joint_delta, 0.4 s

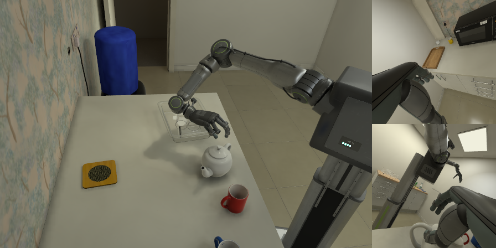R joints -39 86 93 157 -95 -123, 182 -540 145, -16 62 -77, -1 77 63, 50, tips 18 22 148, 28 89 149, 7 90 149, -12 48 79, -25 46 71. L joints 21 136 124 119 -53 37, 445 406 532, 0 0 -100, -100 0 0, 114, tips 18 13 147, 25 -124 148, 5 -124 149, -15 -125 145, -33 -123 122. Torso joints 931. Camera 1137 -98 994, -66 -44 -61, -59 80 6

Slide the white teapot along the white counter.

R493483509495514463500t500500500i500500500m500500500r500499500l500500500 L499501500500501500500
